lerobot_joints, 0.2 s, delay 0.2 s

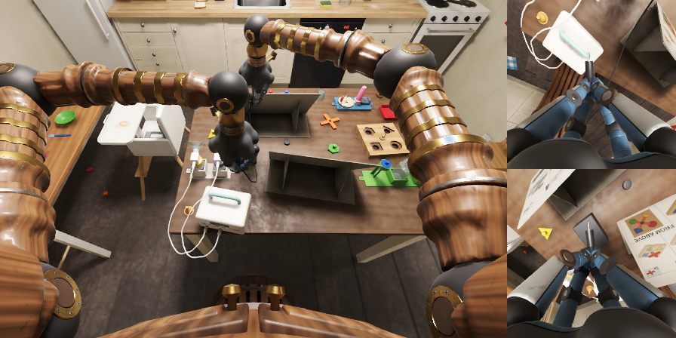R joints 15 87 -96 68 86 -80 -135, 830 -6 327, 7 1 -100, -99 -14 -8, 0, tips 0 -8 180, 8 0 183, -1 9 183, -10 -1 184. L joints 35 86 -93 131 -97 91 81, 481 53 367, 2 0 -100, 97 -25 2, 0, tips 0 9 183, 10 -4 184, -4 -6 182, -13 4 182. Torso joints 587. Base. Head 0 57. Camera 110 2 937, 54 0 -84, 0 -100 0
{"right_j1.pos": 14.8, "right_j2.pos": 87.2, "right_j3.pos": -95.7, "right_j4.pos": 67.9, "right_j5.pos": 86.3, "right_j6.pos": -80.2, "right_j7.pos": -134.6, "right_grip.pos": 0, "right_thumb_x.pos": 0.0, "right_thumb_y.pos": -8.0, "right_thumb_z.pos": 180.4, "right_index_x.pos": 7.9, "right_index_y.pos": 0.2, "right_index_z.pos": 182.9, "right_middle_x.pos": -1.4, "right_middle_y.pos": 9.0, "right_middle_z.pos": 183.3, "right_ring_x.pos": -10.5, "right_ring_y.pos": -0.7, "right_ring_z.pos": 183.6, "left_j1.pos": 35.4, "left_j2.pos": 85.7, "left_j3.pos": -92.6, "left_j4.pos": 131.2, "left_j5.pos": -96.5, "left_j6.pos": 91.3, "left_j7.pos": 81.5, "left_grip.pos": 0, "left_thumb_x.pos": 0.0, "left_thumb_y.pos": 8.6, "left_thumb_z.pos": 183.0, "left_index_x.pos": 9.7, "left_index_y.pos": -4.3, "left_index_z.pos": 183.5, "left_middle_x.pos": -3.7, "left_middle_y.pos": -5.9, "left_middle_z.pos": 182.0, "left_ring_x.pos": -13.1, "left_ring_y.pos": 3.8, "left_ring_z.pos": 182.3, "t1.pos": 586.9, "forward.pos": 0.0, "left.pos": 0.0, "turn_left.pos": 0.0, "pan.pos": 0.0, "tilt.pos": 57.2}

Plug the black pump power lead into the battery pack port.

{"right_j1.pos": 13.4, "right_j2.pos": 81.2, "right_j3.pos": -99.8, "right_j4.pos": 65.6, "right_j5.pos": 80.5, "right_j6.pos": -72.0, "right_j7.pos": -141.4, "right_grip.pos": 0, "right_thumb_x.pos": 0.0, "right_thumb_y.pos": 21.0, "right_thumb_z.pos": 159.7, "right_index_x.pos": -38.4, "right_index_y.pos": 0.3, "right_index_z.pos": 150.0, "right_middle_x.pos": 0.0, "right_middle_y.pos": -38.4, "right_middle_z.pos": 149.6, "right_ring_x.pos": 35.5, "right_ring_y.pos": -0.1, "right_ring_z.pos": 149.7, "left_j1.pos": 30.5, "left_j2.pos": 82.4, "left_j3.pos": -99.9, "left_j4.pos": 126.0, "left_j5.pos": -106.0, "left_j6.pos": 86.7, "left_j7.pos": 71.5, "left_grip.pos": 0, "left_thumb_x.pos": 0.0, "left_thumb_y.pos": -26.6, "left_thumb_z.pos": 160.9, "left_index_x.pos": -36.6, "left_index_y.pos": -0.5, "left_index_z.pos": 150.4, "left_middle_x.pos": 0.2, "left_middle_y.pos": 37.2, "left_middle_z.pos": 151.0, "left_ring_x.pos": 31.0, "left_ring_y.pos": -0.1, "left_ring_z.pos": 149.3, "t1.pos": 585.8, "forward.pos": 0.0, "left.pos": 0.1, "turn_left.pos": 0.0, "pan.pos": -0.1, "tilt.pos": 57.3}
